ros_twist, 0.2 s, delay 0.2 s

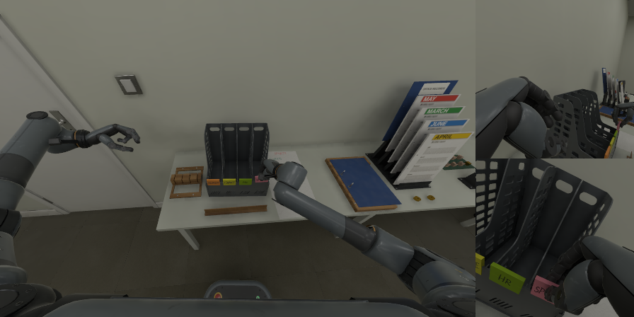R 542 -102 167, 7 24 -97, 100 1 8, 0, tips 16 38 123, 24 55 125, 6 55 124, -13 42 57. L 570 406 331, -16 -80 -57, -81 44 -39, 22, tips 16 -27 123, 25 -66 124, 6 -66 125, -13 -40 66. Base. Head 1 48. Camera 129 1 743, 67 1 -74, 1 -100 0

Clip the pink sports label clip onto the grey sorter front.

right_twist: {linear: {x: -0.001, y: 0.000, z: -0.026}, angular: {x: 0.00, y: 0.00, z: 0.00}}
right_gripper: {position: 0.000}
right_thumb: {thumb_x: 0.000, thumb_y: 0.000, thumb_z: 0.000}
right_index: {index_x: 0.000, index_y: 0.000, index_z: 0.000}
right_middle: {middle_x: 0.000, middle_y: 0.000, middle_z: 0.000}
right_ring: {ring_x: 0.000, ring_y: 0.000, ring_z: 0.000}
left_twist: {linear: {x: 0.000, y: 0.000, z: 0.000}, angular: {x: 0.00, y: 0.00, z: 0.00}}
left_gripper: {position: 0.022}
left_thumb: {thumb_x: 0.000, thumb_y: 0.000, thumb_z: 0.000}
left_index: {index_x: 0.000, index_y: 0.000, index_z: 0.000}
left_middle: {middle_x: 0.000, middle_y: 0.000, middle_z: 0.000}
left_ring: {ring_x: 0.000, ring_y: 0.000, ring_z: 0.000}
cmd_vel: {linear: {x: 0.000, y: 0.000}, angular: {z: 0.00}}
head: {pan: 0.00, tilt: 0.00}
